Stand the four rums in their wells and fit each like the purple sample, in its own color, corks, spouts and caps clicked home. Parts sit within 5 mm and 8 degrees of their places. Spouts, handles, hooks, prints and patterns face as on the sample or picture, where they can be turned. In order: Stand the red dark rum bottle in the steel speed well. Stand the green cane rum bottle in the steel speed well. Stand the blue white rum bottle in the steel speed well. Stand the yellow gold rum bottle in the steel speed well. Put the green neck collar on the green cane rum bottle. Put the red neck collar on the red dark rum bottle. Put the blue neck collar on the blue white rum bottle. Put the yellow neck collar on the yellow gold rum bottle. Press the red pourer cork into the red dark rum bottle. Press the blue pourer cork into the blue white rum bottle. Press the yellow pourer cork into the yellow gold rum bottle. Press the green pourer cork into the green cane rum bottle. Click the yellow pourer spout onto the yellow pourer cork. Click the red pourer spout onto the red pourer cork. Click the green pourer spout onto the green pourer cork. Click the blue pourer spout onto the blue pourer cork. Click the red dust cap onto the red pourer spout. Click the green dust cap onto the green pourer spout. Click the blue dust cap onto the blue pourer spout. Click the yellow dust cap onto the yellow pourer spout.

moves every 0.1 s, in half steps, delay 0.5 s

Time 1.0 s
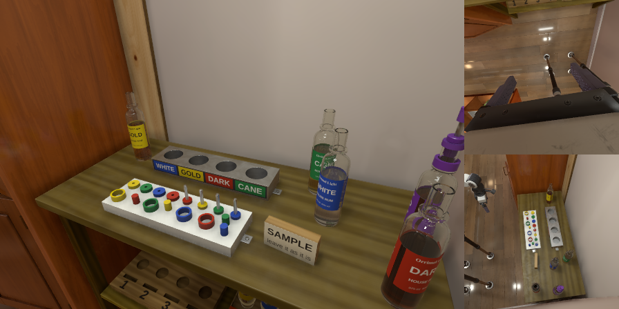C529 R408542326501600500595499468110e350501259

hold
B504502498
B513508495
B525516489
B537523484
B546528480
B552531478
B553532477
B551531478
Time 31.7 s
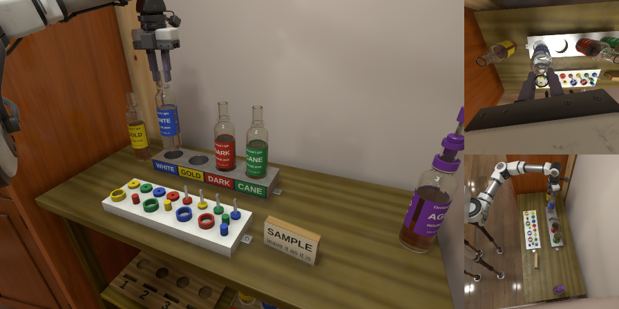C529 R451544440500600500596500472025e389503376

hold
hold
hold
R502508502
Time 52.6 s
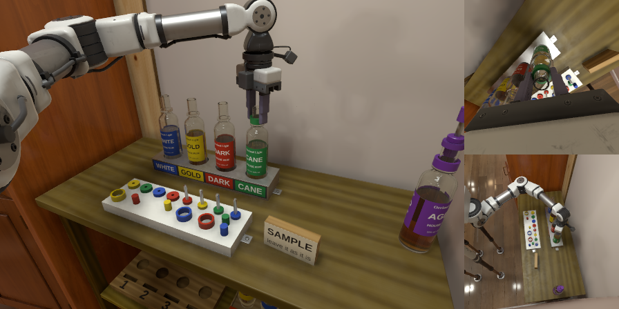C529 R515563409500600500556500417035e426512391

hold
hold
R500486500
R500470500
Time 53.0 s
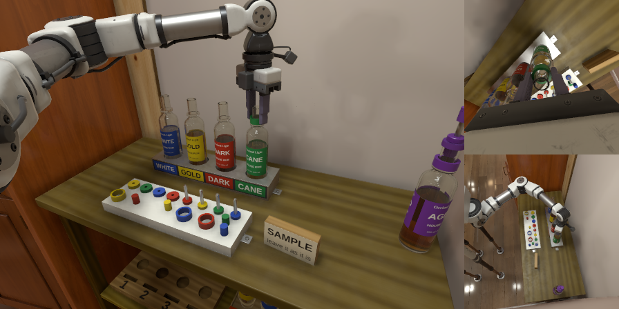C529 R515563409500600500556500417044e426512391

R496450496
R490442485
R470458460
R453488436500498500497e447502492
R446522428498496500500
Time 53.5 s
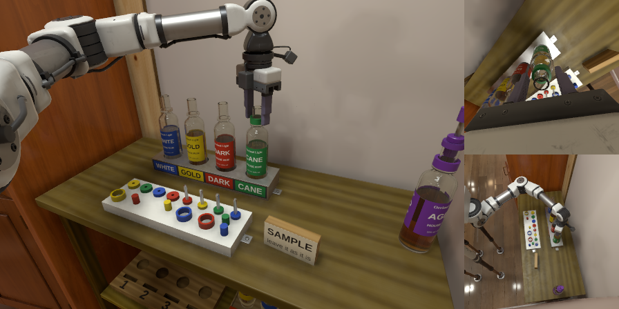C529 R515563409500600500556500417052e426511391

R447548430498496500500
R451562432498496502500
R453568434500496502500
R455570437500496500500
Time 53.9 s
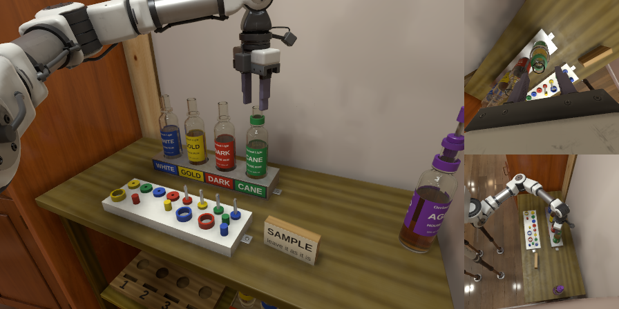C529 R513553405500600500556500417052e424506390

R453572438498496500500
R454572441498496500500
R456572443500496500500
R462568445500496500500
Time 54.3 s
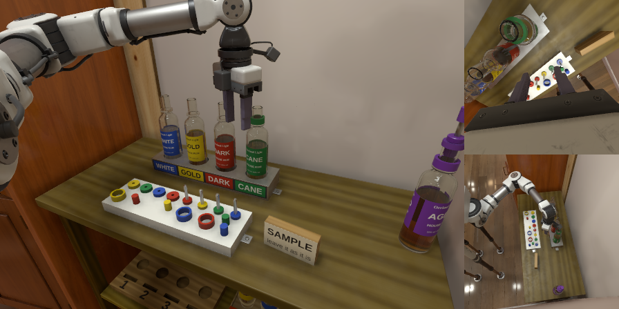C529 R501560391500600500558500419049e411511388

R465564452
R472552465498498502500
R483540476
R491526487
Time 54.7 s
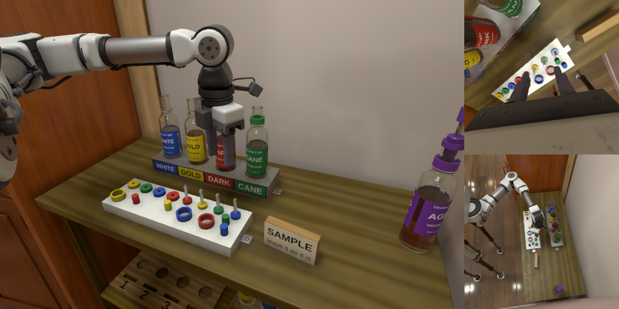C529 R492575378500600500561500421049e401518385

R495516493500500500500
hold
hold
hold
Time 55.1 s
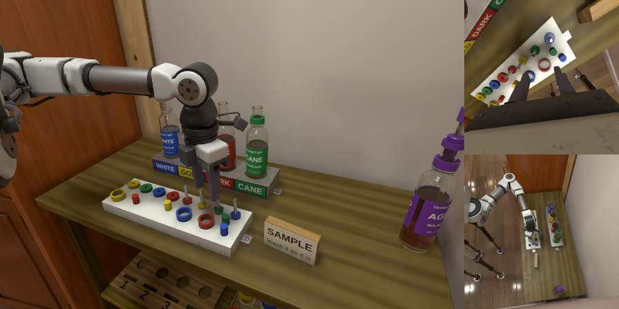C529 R484588368500600500562500422049e394524381

hold
hold
hold
hold
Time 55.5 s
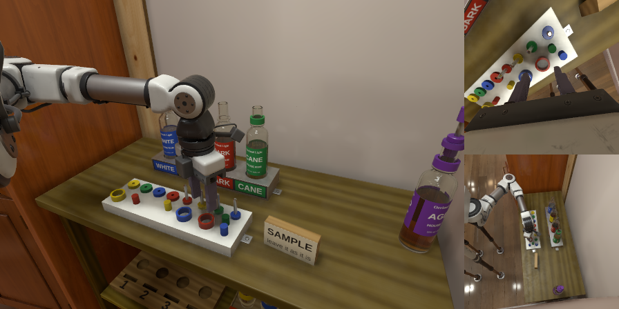C529 R483592366500600500563500422049e393526381

R500530500
R500558498e502534498
R502568498e506540499
R502560498e504534498
R500536498
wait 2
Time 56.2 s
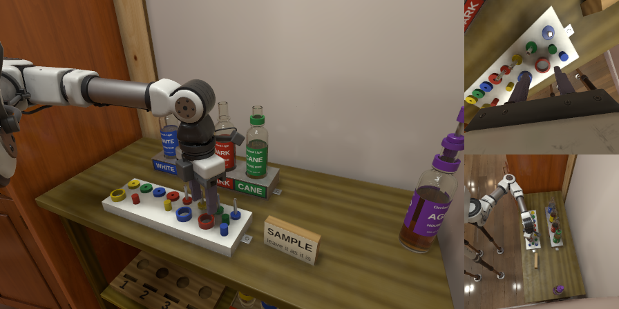C529 R483596366500600500563500422049e394527381

R500500500500500500460
R500500500500500500460
R500500500500500500460
hold
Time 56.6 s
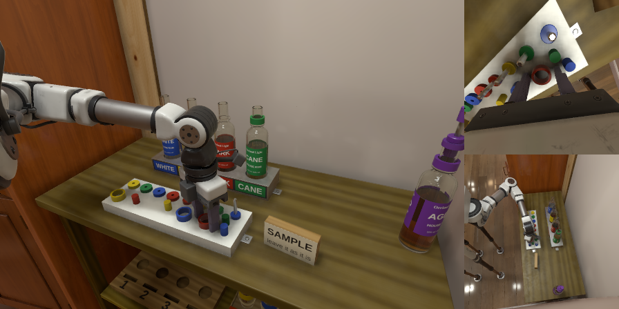C529 R483606365500600500562500422049e395534381

hold
R500500500500500500464
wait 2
R500484500
R500466500
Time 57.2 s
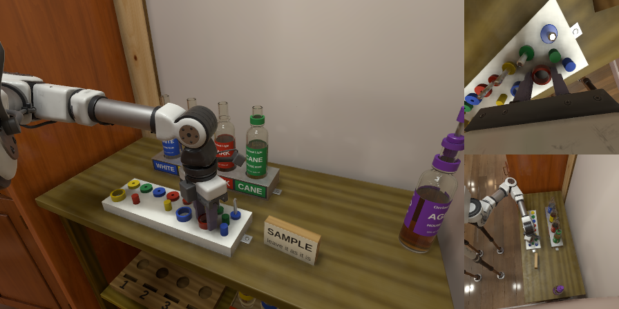C529 R483606365500600500562500422036e394534381

R500444502
R499428506
R502412522e496460500
R504404541e498460500
R507408559
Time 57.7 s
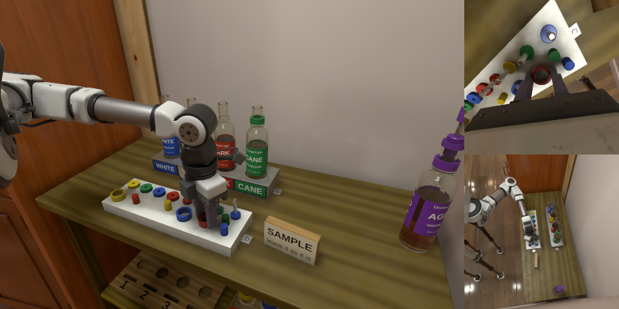C529 R483604365500600500562500422035e394533381

R510418570
R511420578
R513424582
R515424582
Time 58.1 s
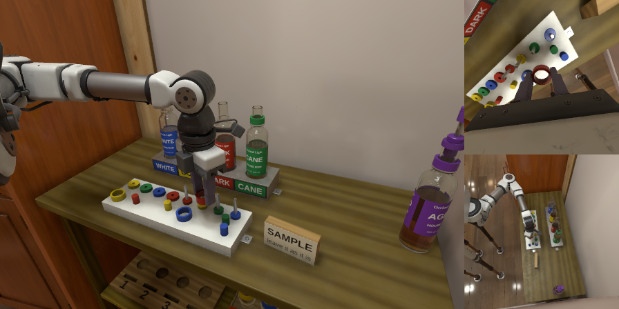C529 R484587369500600500563500422035e393526381

R517426582
R519426583
R521430585
R521442583
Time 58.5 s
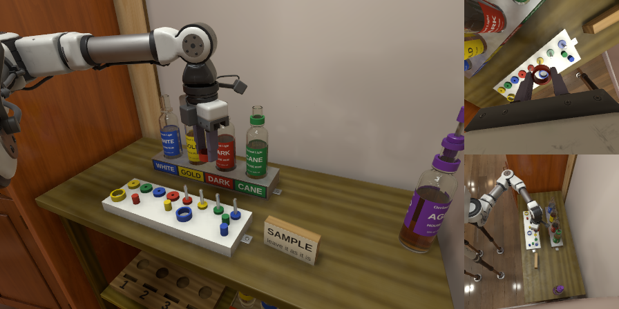C529 R486570384500600499563500422035e394517381

R519454579
R515470566
R512484552
R506496533
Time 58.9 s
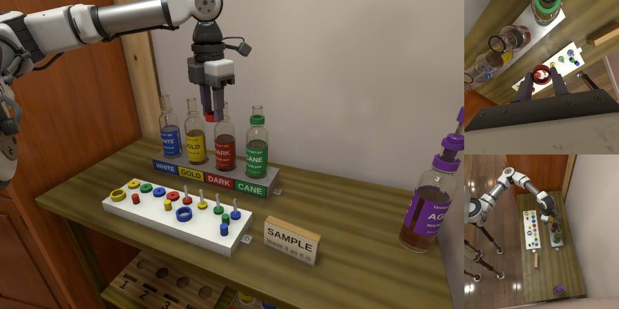C529 R489554401500600499563500422035e400509383

R504500519
R501500508
hold
hold
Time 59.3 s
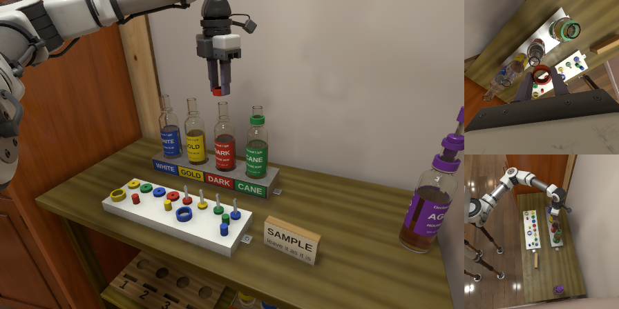C529 R493546416500600499563500422035e409504386

hold
hold
hold
hold
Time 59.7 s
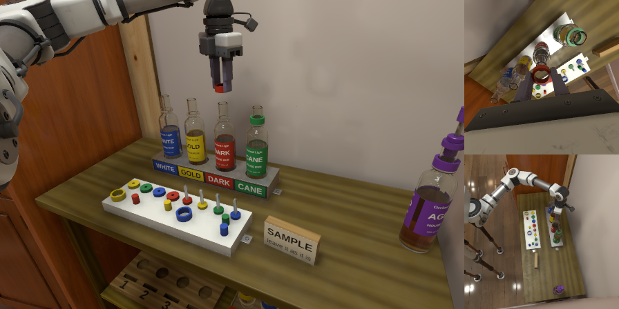C529 R494546420500600500563500422035e411504387

R500520500
R500540500
R500546502
R500540502
R500538500
R500542500
R500544500
R500540500
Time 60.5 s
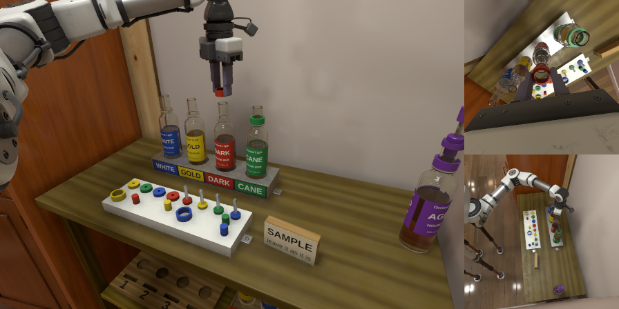C529 R494550420500600500563500422035e411506387

R500524500
hold
hold
R500502500500500500517
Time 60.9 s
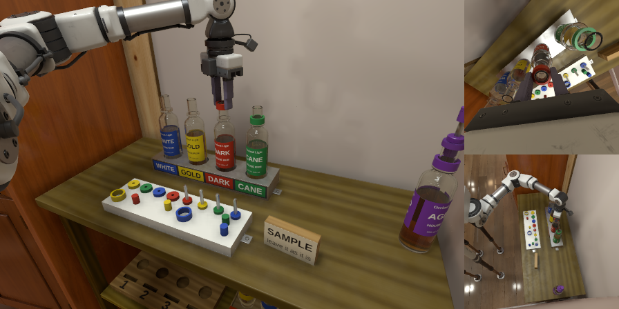C529 R494558420500600500563500422035e410510387

hold
hold
hold
R500498500
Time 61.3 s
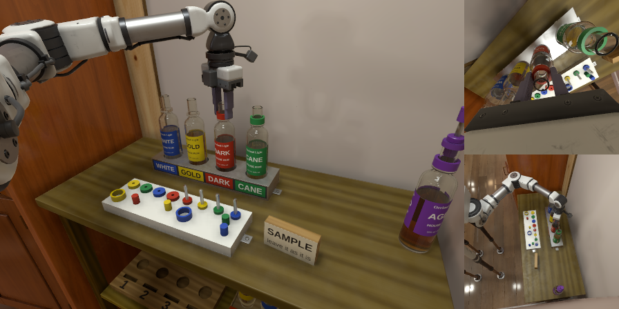C529 R494564420500600500563500422035e409512387

hold
hold
hold
R500486500
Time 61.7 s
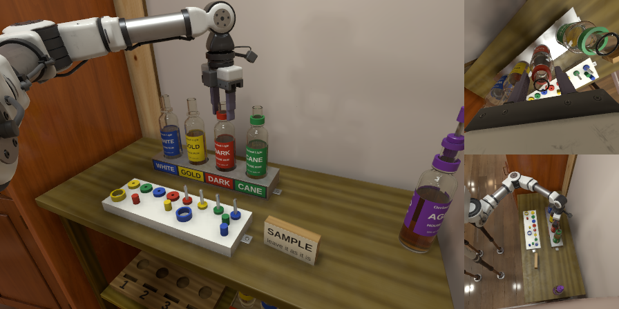C529 R494564420500600500563500422052e409513387

R500470500
R498450496
R494442485
R479458457500494500500
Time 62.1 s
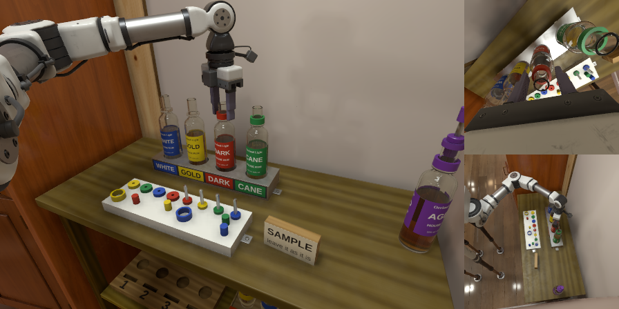C529 R494564420500600500563500422052e409513387

R464488430500490500500
R457522419500486500500
R459546421500484500500
R462562425498484500500
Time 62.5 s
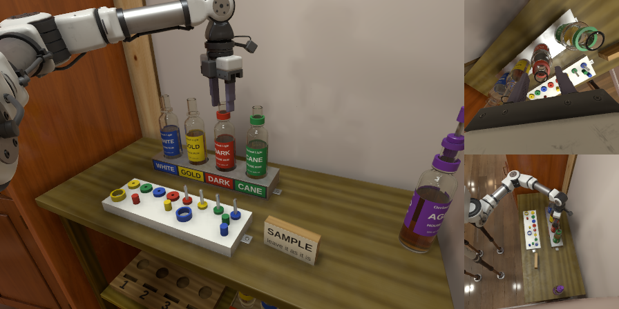C529 R494556419500600500563500422052e410510387

R464568428498484500500
R466570430498482500500
R465572432500482500500e458540477
R467572434500484500500
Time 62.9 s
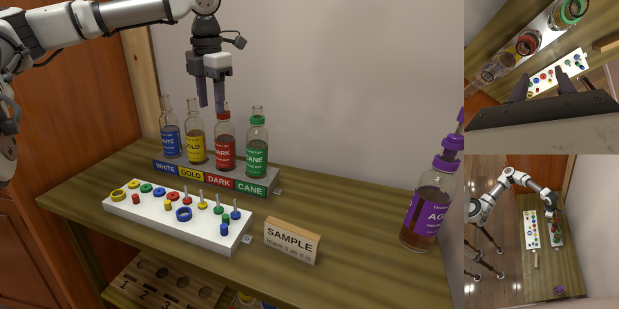C529 R486555406500600501568500427052e401507383

R469572436498484500500
R470568440498486500500
R474562447500486500500
R478552459500490500500
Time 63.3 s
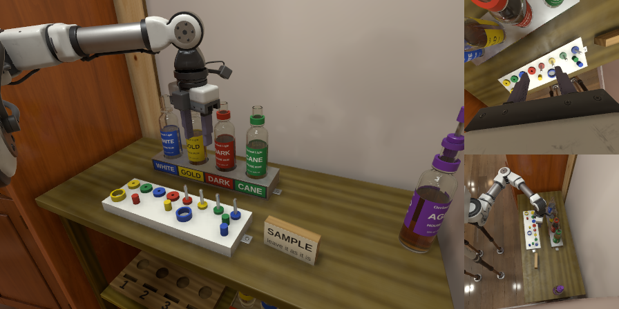C529 R479569391500600500577500436052e390514379

R487540472
R492526485
R497514494
R500506500
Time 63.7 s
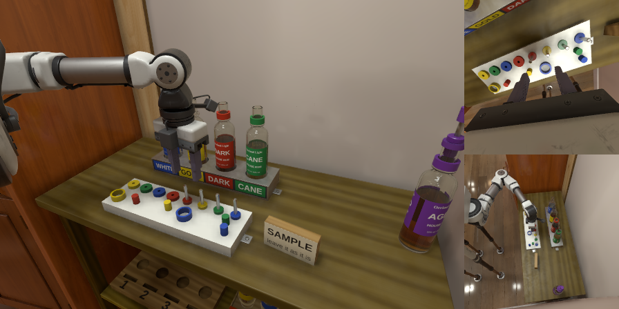C529 R472584377500600500584500445052e382522374

R500502500
hold
hold
hold
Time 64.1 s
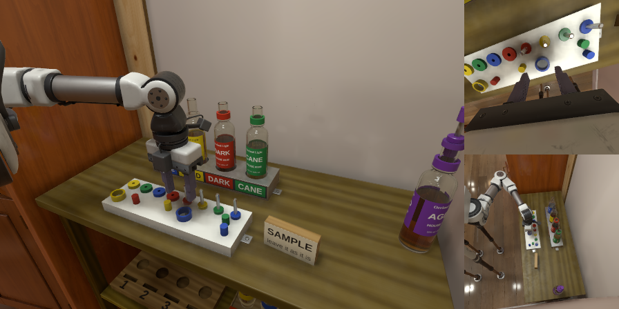C529 R470591372500600500585500448052e379526371

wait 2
R500530500
R500558500500498500500e504536498
R502568498
R502560498500500500500
R500536498
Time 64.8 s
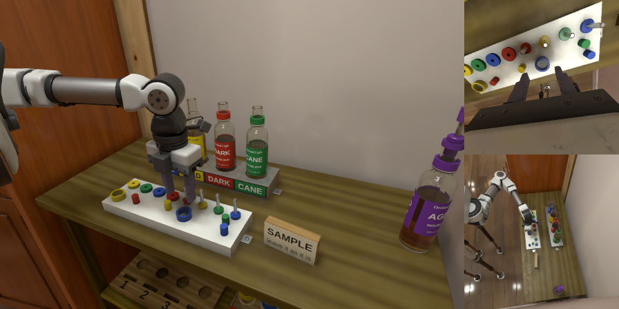C529 R470592372500600500585500448052e379526371

hold
hold
R500500500500500500460
R500500500500500500460
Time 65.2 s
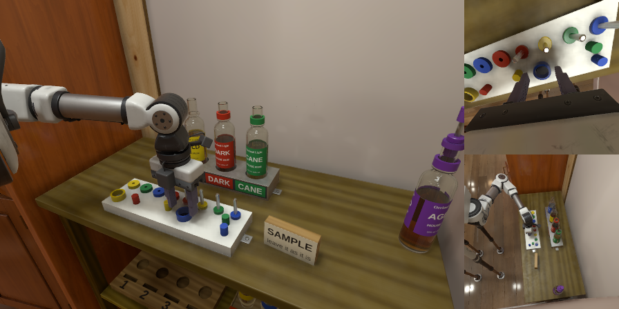C529 R470603372500600500586500448052e379531371

R500500500500500500460
hold
hold
R500500500500500500461
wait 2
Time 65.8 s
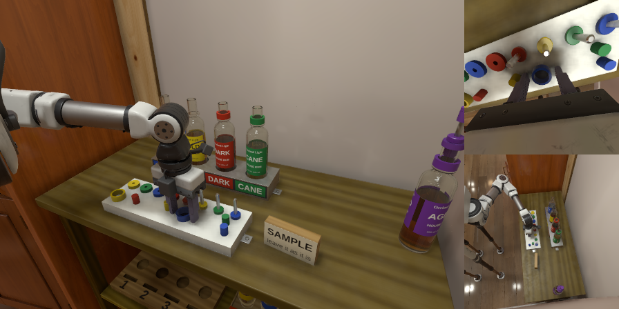C529 R470606372500600500586500448052e380533371

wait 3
R500484500
R500468500
R500446504
R497428512e496466500
R488416533e487462492
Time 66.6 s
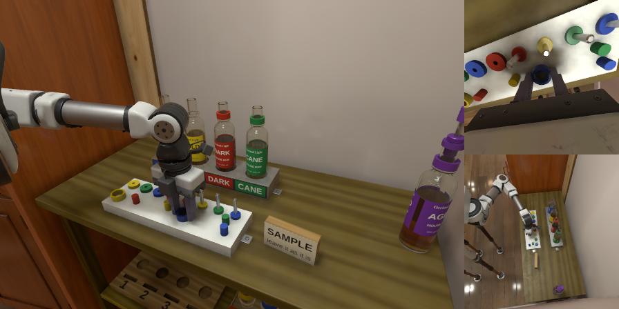C529 R470606372500600500586500448036e380533371

R480414552
R476418570
R475426578
R475430584
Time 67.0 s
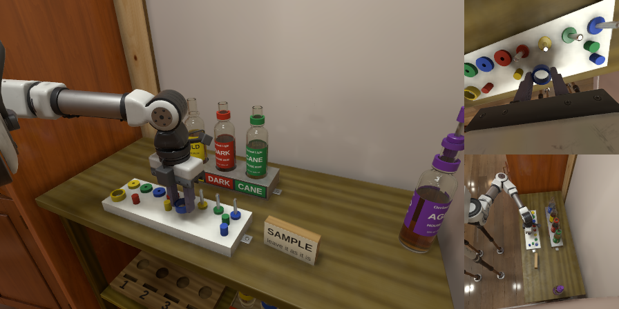C529 R470598372500600500586500448036e379530371

R472434585
R472436585
R474436588
R476436588
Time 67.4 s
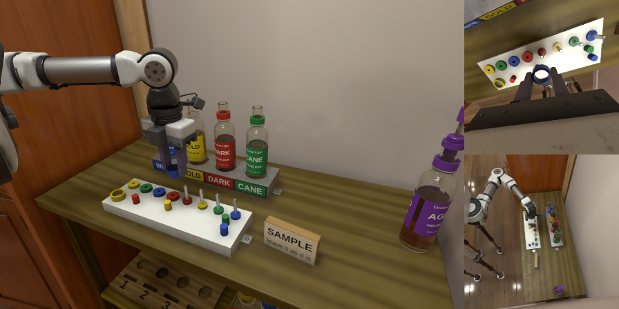C529 R466580384500600500586500448036e376521369

R478436590
R478438590
R480444592
R480454590
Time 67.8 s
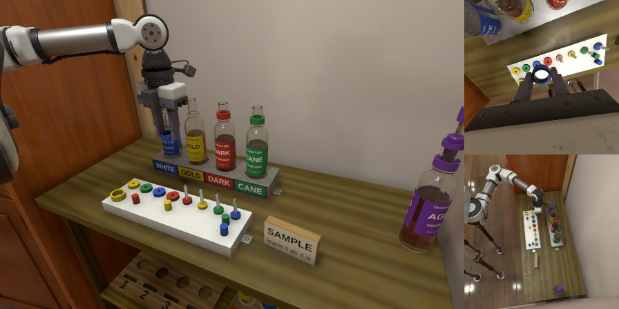C529 R460566402500600500586499448036e376514368

R481462584
R484474569
R488486551
R492494533
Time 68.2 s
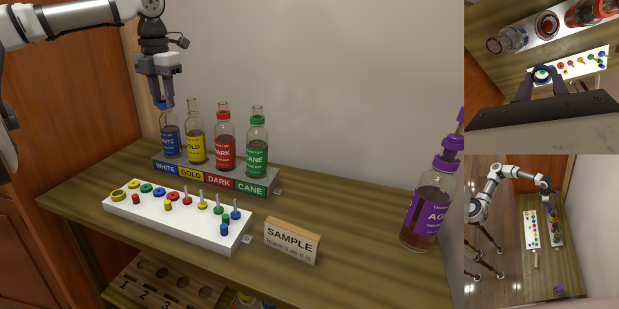C529 R455553421500600499586499448036e380508371

R496498518
hold
R500500502
hold
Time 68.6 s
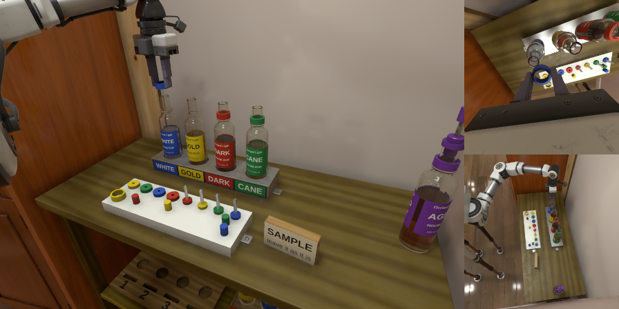C529 R452546438500600500586500448036e387504375

hold
hold
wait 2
R500520502
R500540504
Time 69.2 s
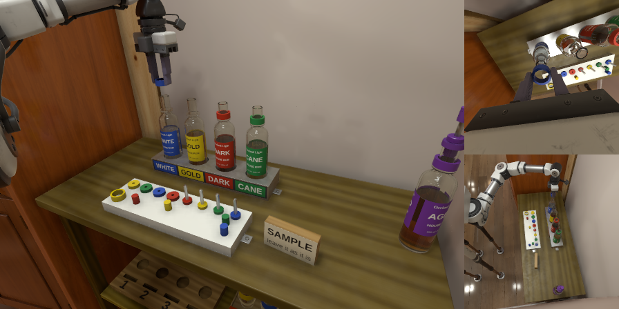C529 R451546441500600500586500448036e389503376

R500546504
R500540502
R500540500
R500542500
R500544500
R498540500
